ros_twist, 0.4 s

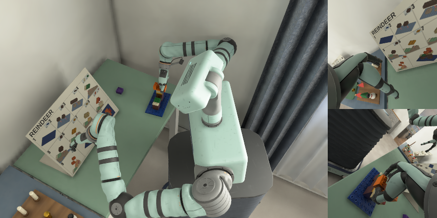R 184 -451 98, 0 0 -100, 35 94 0, 22, tips 14 15 91, 14 62 92, 6 37 53. L 517 -56 229, 0 0 -100, -100 0 0, 81, tips 13 10 103, 18 -89 104, 3 -89 105. Base. Camera 237 546 1303, -3 -58 -81, -100 6 0

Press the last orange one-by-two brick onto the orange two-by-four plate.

right_twist: {linear: {x: 0.015, y: -0.010, z: 0.057}, angular: {x: 0.00, y: 0.00, z: 0.00}}
right_gripper: {position: 0.029}
right_thumb: {thumb_x: -0.001, thumb_y: -0.005, thumb_z: 0.000}
right_index: {index_x: -0.001, index_y: 0.007, index_z: 0.000}
right_middle: {middle_x: 0.000, middle_y: -0.002, middle_z: 0.017}
left_twist: {linear: {x: 0.000, y: 0.000, z: 0.000}, angular: {x: 0.00, y: 0.00, z: 0.00}}
left_gripper: {position: 0.081}
left_thumb: {thumb_x: 0.000, thumb_y: 0.000, thumb_z: 0.000}
left_index: {index_x: 0.000, index_y: 0.000, index_z: 0.000}
left_middle: {middle_x: 0.000, middle_y: 0.000, middle_z: 0.000}
cmd_vel: {linear: {x: 0.000, y: 0.000}, angular: {z: 0.000}}
